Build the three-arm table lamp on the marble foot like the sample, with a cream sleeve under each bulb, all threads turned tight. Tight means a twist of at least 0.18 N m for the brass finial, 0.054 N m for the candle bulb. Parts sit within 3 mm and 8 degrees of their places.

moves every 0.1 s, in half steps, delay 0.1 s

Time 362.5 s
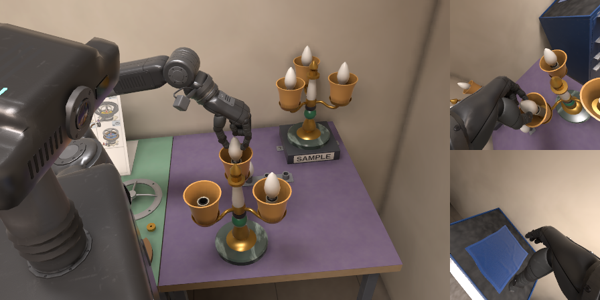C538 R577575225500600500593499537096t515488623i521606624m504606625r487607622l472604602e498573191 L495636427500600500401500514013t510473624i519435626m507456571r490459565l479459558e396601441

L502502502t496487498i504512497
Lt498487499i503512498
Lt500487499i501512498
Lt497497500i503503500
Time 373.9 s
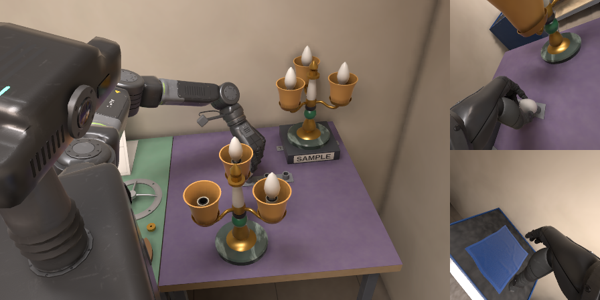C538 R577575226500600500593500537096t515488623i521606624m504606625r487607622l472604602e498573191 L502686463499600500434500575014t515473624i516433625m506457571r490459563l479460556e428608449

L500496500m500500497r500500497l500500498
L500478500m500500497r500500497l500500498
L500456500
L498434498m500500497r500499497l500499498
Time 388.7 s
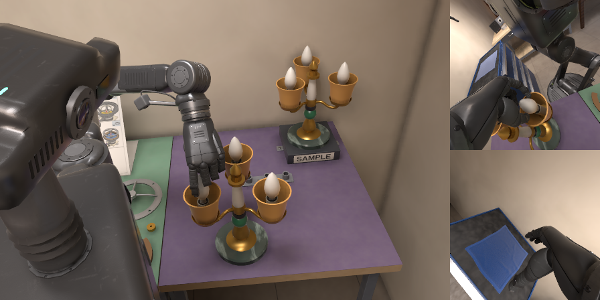C538 R577575225500600500593499537096t515488623i521606624m504606625r487607622l472604602e498573191 L476636395500600501481499598019t510475625i522429625m506455569r490458562l479459555e404599444

Lt508497499i493503499
Lt503491499i499509499
Lt501489498i501512498
L502500502t498492498
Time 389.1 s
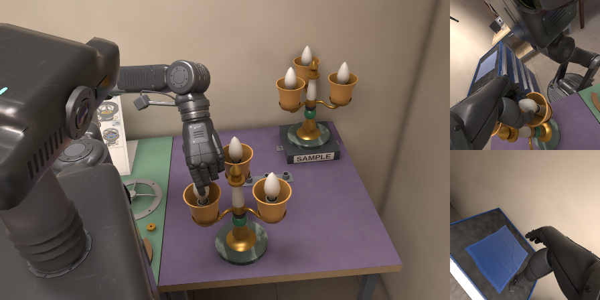C538 R577575225500600500593499537096t515488623i521606624m504606625r487607622l472604602e498573191 L476636395500600500481499598014t517472624i515431625m506455569r490458562l479459555e403599444

Lt497492498i502510498
Lt496492498i504510498
Lt495491498i506511498
Lt494490499i506511498
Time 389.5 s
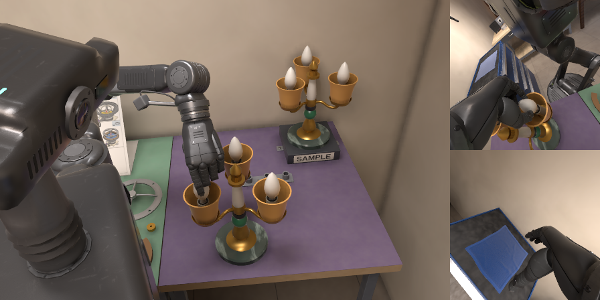C538 R577575225500600500593499537096t515488623i521606624m504606625r487607622l472604602e498573191 L476636395500600500481500598014t513472624i519431625m506455569r490458562l479459555e403599444

Lt494489499i506512498
Lt495488499i504513498
Lt497487498i503513497
hold
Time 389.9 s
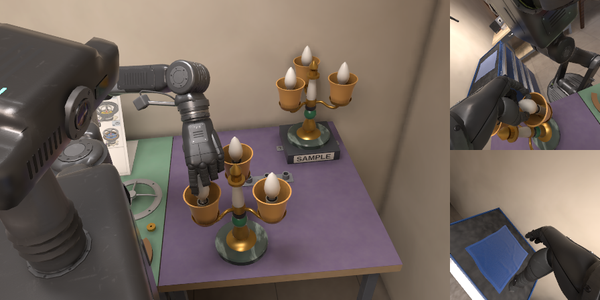C538 R577575225500600500593499537096t515488623i521606624m504606625r487607622l472604602e498573191 L476636395500600501481499598007t503468624i528437626m506455569r490458562l479459555e403599444

Lt496498500i503502500
Lt495502500i504499500
Lt496503500i503498500
Lt502506500i499495500
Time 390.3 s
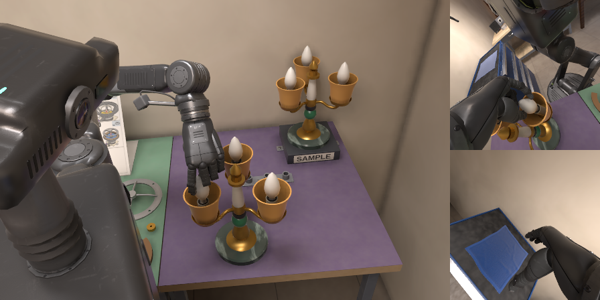C538 R577575225500600500593499537096t515488623i521606624m504606625r487607622l472604602e498573191 L476636395500600501481499598006t497467624i533437625m506455569r490458562l479459555e403599444

Lt510509500i491492500
Lt517509500i484492500
Lt517506500i484495500
Lt510500499i490501499
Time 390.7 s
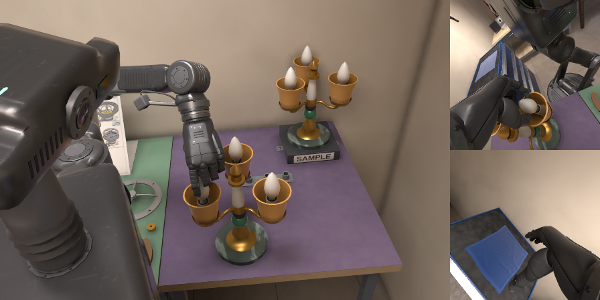C538 R577575225500600500593499537096t515488623i521606624m504606625r487607622l472604602e498573191 L476636395500600501481499598020t514477624i518428625m506455569r490458562l479459555e403599444

Lt504493499i497507499
Lt501489499i501511499
Lt498490499i501511499
L502500502i501509498
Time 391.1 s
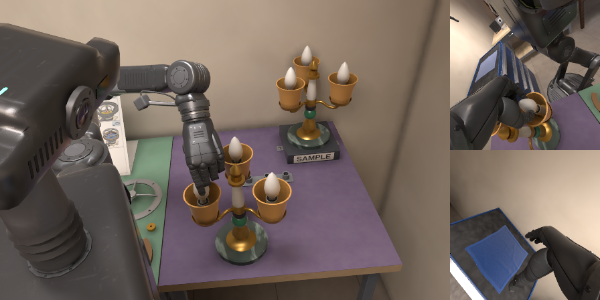C538 R577575225500600500593499537096t515488623i521606624m504606625r487607622l472604602e498573191 L476636395500600500481500598013t517472624i515432625m506455569r490458562l479459555e403599444

Lt496492498i503509497
Lt495492498i505509497
Lt494491498i506510498
Lt494490498i506511498
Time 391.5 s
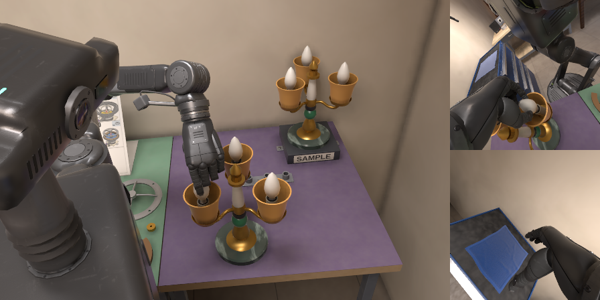C538 R577575225500600500593499537096t515488623i521606624m504606625r487607622l472604602e498573191 L476636395500600501481499598012t512471624i520433625m506455569r490458562l479459555e403599444

Lt495488499i505512498
Lt496488499i503512498
Lt498488499i501511498
Lt496497500i503502500
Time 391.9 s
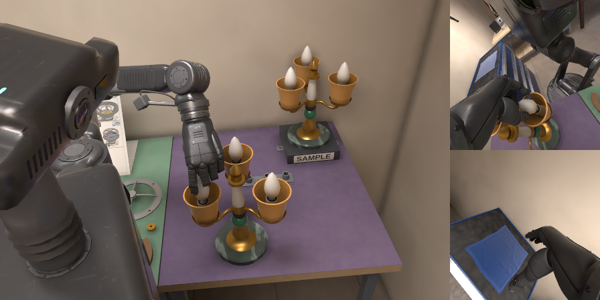C538 R577575225501600500593499537096t515488623i521606624m504606625r487607622l472604602e498573191 L476636395500600501481499598005t502467624i529438625m506455569r490458562l479459555e403599444

Lt496501500i504499500
Lt495503500i505498500
Lt499504500i502496500
Lt506507500i494493500
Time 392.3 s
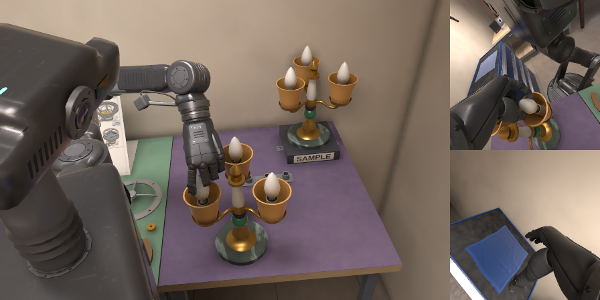C538 R577575225500600500593499537096t515488623i521606624m504606625r487607622l472604602e498573191 L476636395500600501481499598008t497469624i534436625m506455569r490458562l479459555e404599444

Lt515509500i486491500
Lt518507500i483494500
Lt513502499i488499499
L502500502t506496499i494505499
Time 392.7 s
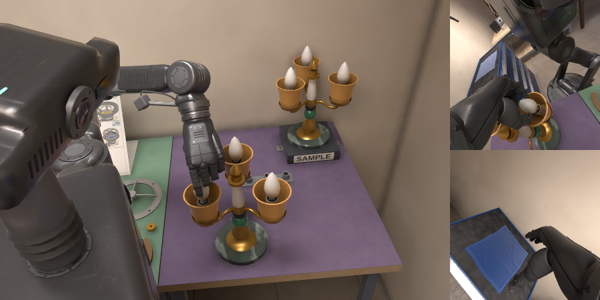C538 R577575225500600500593499537096t515488623i521606624m504606625r487607622l472604602e498573191 L476636395500600501481499598020t516476624i516428625m506455569r490458562l479459555e404599444

Lt502491499i500510499
Lt500489499i501511499
Lt498491498
Lt497492498i502510498
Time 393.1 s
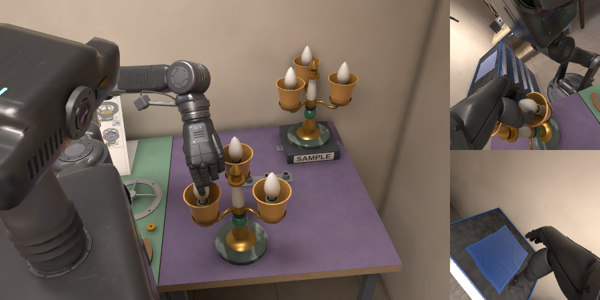C538 R577575225500600500593499537096t515488623i521606624m504606625r487607622l472604602e498573191 L476636395500600501481499598014t517472624i515431626m506455569r490458562l479459555e404599444

Lt496491498i504510497
Lt495491498i506511497
Lt494489498i507511497
Lt494488499i506512498
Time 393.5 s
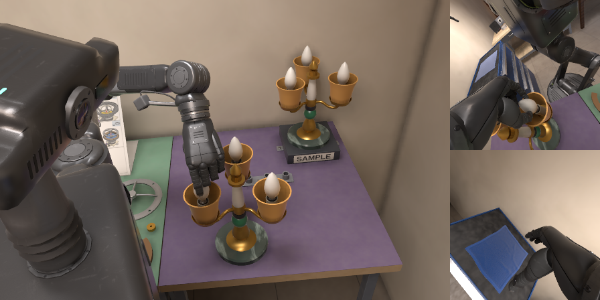C538 R577575225500600500593499537096t515488623i521606624m504606625r487607622l472604602e498573191 L476636395500600501481499598013t510472624i522432625m506455569r490458562l479459555e403599444

Lt495487499i504513498
Lt498487499i502513498
Lt500488498i500512497
Lt497499500i503502500
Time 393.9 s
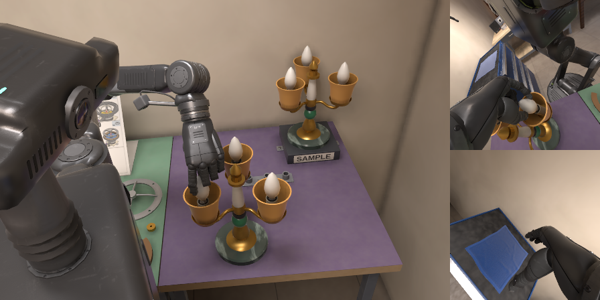C538 R577575225501600500593499537096t515488623i521606624m504606625r487607622l472604602e498573191 L476636395500600501481499598005t501466624i531438625m506455569r490458562l479459555e403599444

Lt496502500i504498500
Lt497504500i502497500
Lt503506500i497494500
Lt511509500i489492500
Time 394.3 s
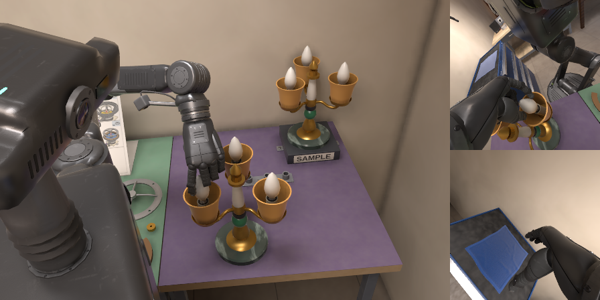C538 R577575225500600500593499537096t515488623i521606624m504606625r487607622l472604602e498573191 L476636395500600501481499598010t498470624i533435625m506455569r490458562l479459555e403599444

Lt517508500i483492500
Lt516504500i486496500
Lt510498499i492502499
Lt504492499i498508499
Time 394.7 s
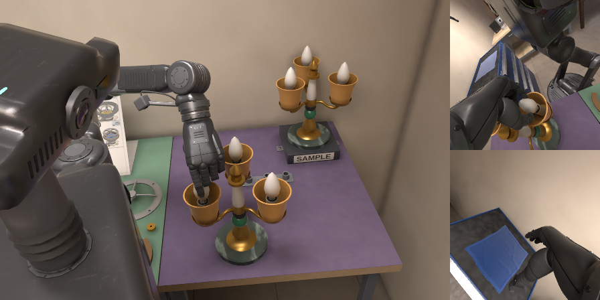C538 R577575225500600500593499537096t515488623i521606624m504606625r487607622l472604602e498573191 L476636395500600501481499598019t517476624i515429625m506455569r490458562l479459555e404599444

Lt501489498i501511498
Lt498491499i501510499
Lt497492499i502509498
Lt496492499i503509498
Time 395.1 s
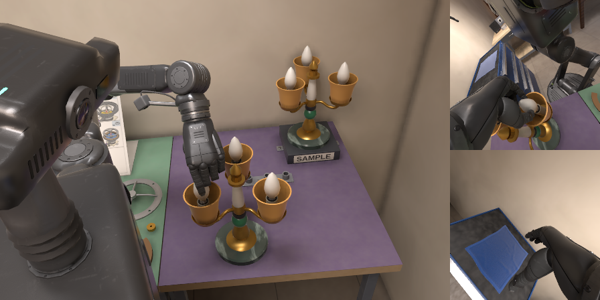C538 R577575225500600500593499537096t515488623i521606624m504606625r487607622l472604602e498573191 L476636395500600500481499598013t517472624i515432625m506455569r490458562l479459555e403599444

L502502502t495491498i505510497
Lt494490498i505510498
Lt494489498i506511498
Lt495488499i505511498
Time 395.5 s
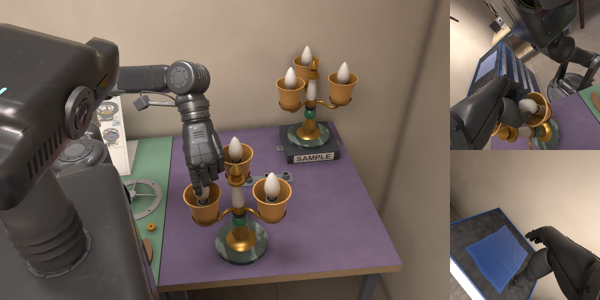C538 R577575225500600500593499537096t515488623i521606624m504606625r487607622l472604602e498573191 L476636395500600501481499598011t508470624i523434625m506455569r490458562l479459555e403599444

Lt497488499i504512498
Lt499488499i501511498
Lt496498500i503502500
Lt496502500i504498500
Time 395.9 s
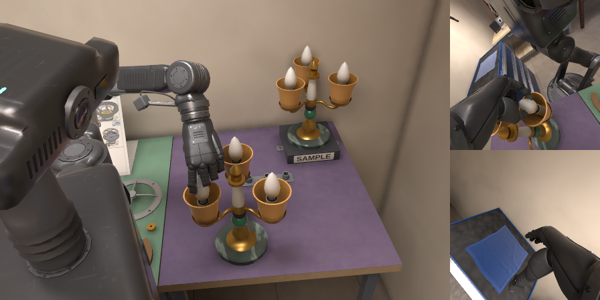C538 R577575225500600500593499537096t515488623i521606624m504606625r487607622l472604602e498573191 L476636395500600501481499598003t500465624i530439625m506455569r490458562l479459555e403599444

Lt496503500i504497500
Lt500505500i500495500
Lt508508500i493492500
Lt516509500i485491500
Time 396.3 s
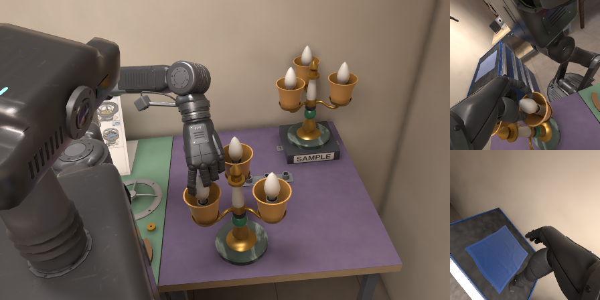C538 R577575225500600500593499537096t515488623i521606624m504606625r487607622l472604602e498573191 L476636395500600501481499598011t500471625i531433625m506455569r490458562l479459555e403599444

Lt517507500i483494500
Lt512502499i489500499
Lt506495499i496506499
Lt501490499i500511499
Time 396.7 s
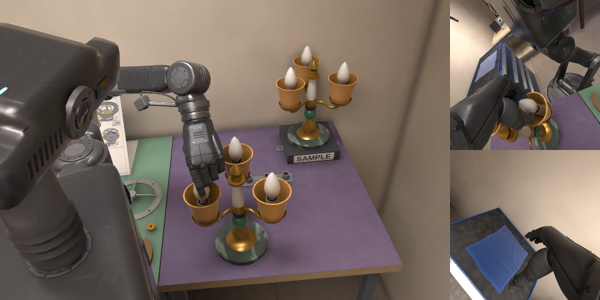C538 R577575225500600500593499537096t515488623i521606624m504606625r487607622l472604602e498573191 L476636395500600501481499598018t518475624i515430625m506455569r490458562l479459555e403599444

Lt500489499i501511499
Lt497492498
Lt497492498i503509498
Lt495491498i504509498
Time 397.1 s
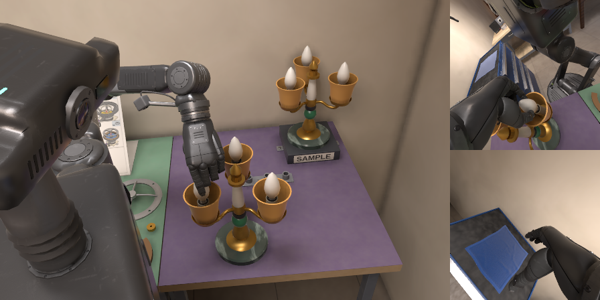C538 R577575225500600500593499537096t515488623i521606624m504606625r487607622l472604602e498573191 L476636395500600501481499598014t516472624i515432626m506455569r490458562l479459555e403599444

Lt494490498i506510497
Lt494489498i506511497
Lt495488498i506511497
Lt496487499i504512498
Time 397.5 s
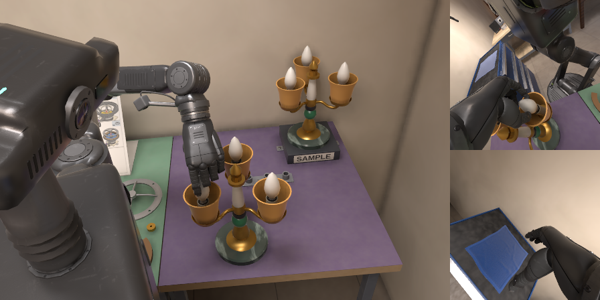C538 R577575225500600500593499537096t515488623i521606624m504606625r487607622l472604602e498573191 L476636395500600501481499598011t507470624i525434625m506455569r490458562l479459555e403599444

Lt498487499i502512498
Li500511498
Lt497499500i504500500
Lt496502500i505497500
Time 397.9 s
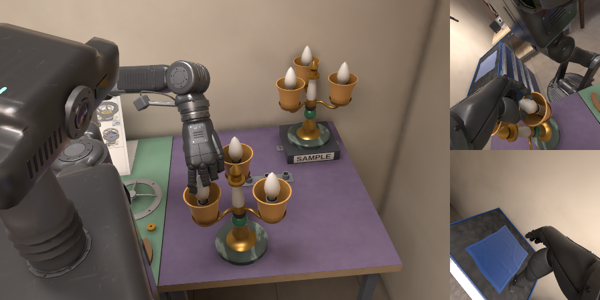C538 R577575225500600500593499537096t515488623i521606624m504606625r487607622l472604602e498573191 L476636395500600501481499598004t500466624i531439625m506455569r490458562l479459555e403599444

Lt498504500i502495500
Lt504507500i495493500
Lt513509500i488492500
Lt517508500i483493500
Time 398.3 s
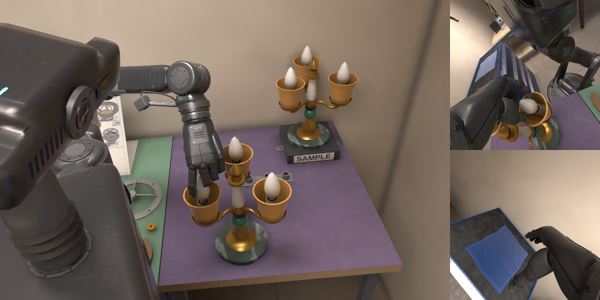C538 R577575225500600500593499537096t515488623i521606624m504606625r487607622l472604602e498573191 L476636395500600501481499598015t503473624i527431625m506455569r490458562l479459555e403599444

Lt515503500i487497500
Lt508497499i493503499
Lt503491499i499509499
Lt501489498i501512498
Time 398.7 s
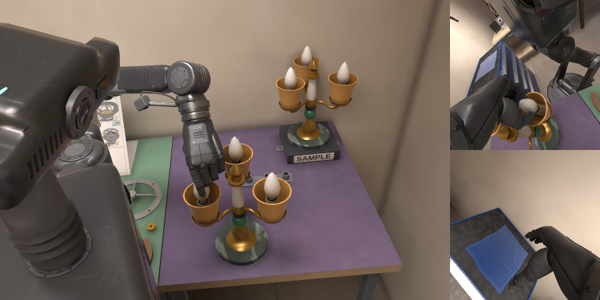C538 R577575225500600500593499537096t515488623i521606624m504606625r487607622l472604602e498573191 L476636395500600500481499598016t518473624i515430625m506455569r490458562l479459555e403599444

L502500502t498491499
Lt497492498i502510498
Lt496492498i504510498
Lt495491498i506511498
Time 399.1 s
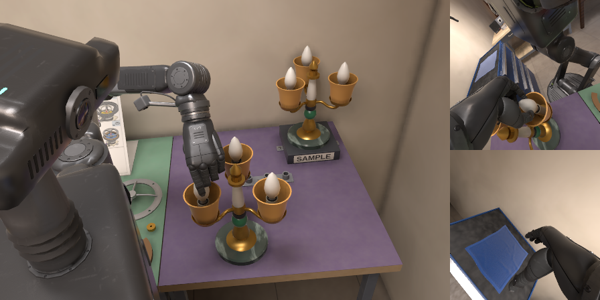C538 R577575225500600500593499537096t515488623i521606624m504606625r487607622l472604602e498573191 L476636395500600501481499598014t515472624i516431625m506455569r490458562l479459555e403599444

Lt494490499i506511498
Lt494488499i505512498
Lt496487498i504513497
Lt498487498i503513497
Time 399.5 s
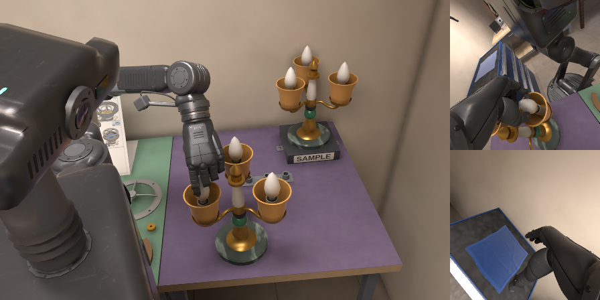C538 R577575225500600500593499537096t515488623i521606624m504606625r487607622l472604602e498573191 L476636395500600501481499598010t505470624i526435626m506455569r490458562l479459555e403599444

Lt500488499
Lt497498500i503502500
Lt496501500i504499500
Lt497503500i504497500
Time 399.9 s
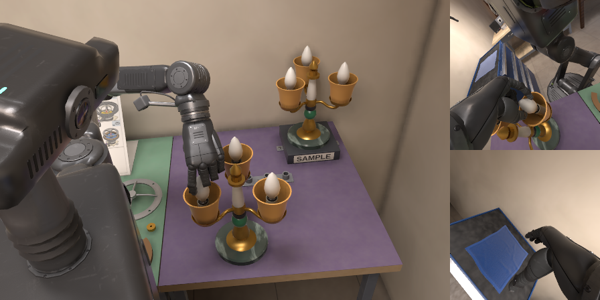C538 R577575225500600500593499537096t515488623i521606624m504606625r487607622l472604602e498573191 L476636395500600501481499598005t499467624i532438625m506455569r490458562l479459555e403599444

Lt502506500i499494500
Lt510509500i491492500
Lt516508500i484492500
Lt516506500i484495500
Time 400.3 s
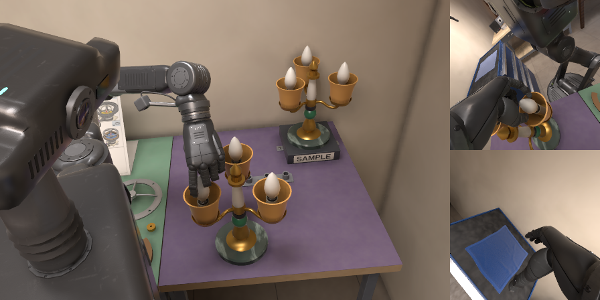C538 R577575225500600500593499537096t515488623i521606624m504606625r487607622l472604602e498573191 L476637395500600501481499598018t508475624i524429625m506455569r490458562l479459555e403599444

Lt510500500i490501500
Lt505493499i497507499
Lt501489498i500511498
Lt498490498i501511498
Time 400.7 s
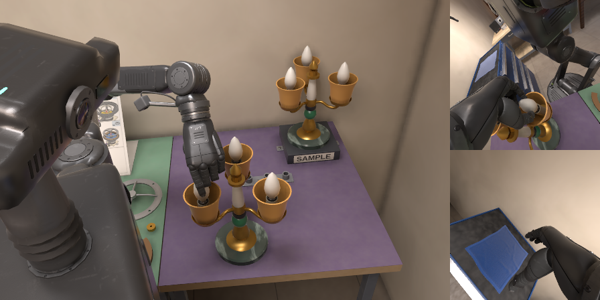C538 R577575225500600500593499537096t515488623i521606624m504606625r487607622l472604602e498573191 L476636395500600501481499598014t517472624i515431625m506455569r490458562l479459555e403599444

hold
Lt496492498i503509498
L502500502t496492498i505509498
Lt494491499i506510498
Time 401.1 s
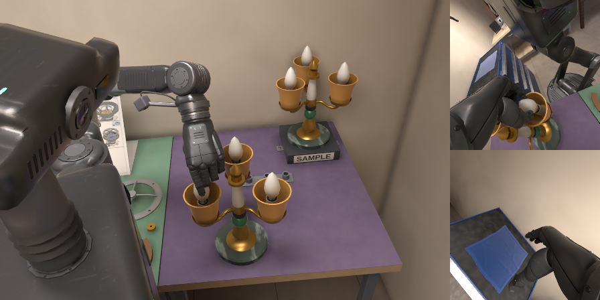C538 R577575225500600500593499537096t515488623i521606624m504606625r487607622l472604602e498573191 L476636395500600501481499598013t514472624i517432625m506455569r490458562l479459555e403599444

Lt494489499i506511498
Lt495488499i506512498
Lt497487499i504512498
Lt499487499i502512498
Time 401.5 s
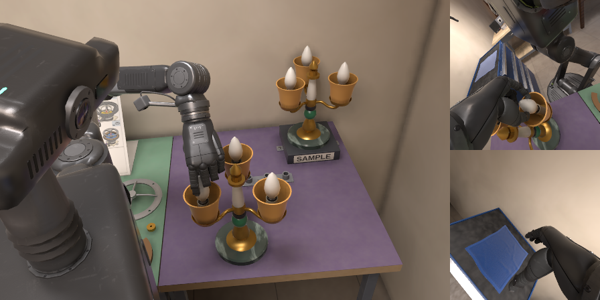C538 R577575225500600500593499537096t515488623i521606624m504606625r487607622l472604602e498573191 L476636395500600501481499598007t503468624i528437625m506455569r490458562l479459555e403599444

Lt497497500i503503500
Lt497500500i504499500
Lt496502500i504497500
Lt499504500i501495500
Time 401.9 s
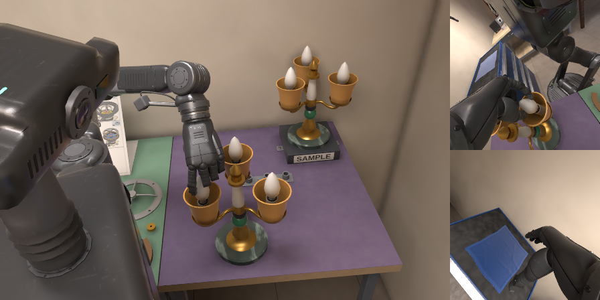C538 R577575225500600500593499537096t515488623i521606624m504606625r487607622l472604602e498573191 L476637395500600501481499598006t498467625i533438625m506455569r490458562l479459555e403599444

Lt506508500i494493500
L502500502t514509500i486492500
Lt518507500i483494500
Lt513502499i488498499
